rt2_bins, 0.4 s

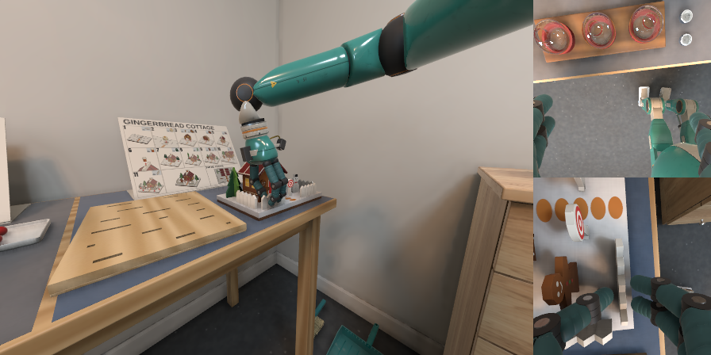R 511 -295 46, -6 -21 -98, -99 -13 9, 16, tips 0 -17 145, 12 16 146, -12 16 146. L 355 323 296, 0 0 -100, 0 -100 0, 126, tips 0 75 145, 12 -74 147, -12 -74 147. Base. Head -34 10. Camera 168 -52 170, 81 -55 -18, -56 -83 0

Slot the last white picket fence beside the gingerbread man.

0 128 128 143 128 128 128 222 128 128 128 128 128 128 128 128 128 128 128 128 128 128 128 0 128 128 128 128 128 128 128 128 128 128 128 128 128 128
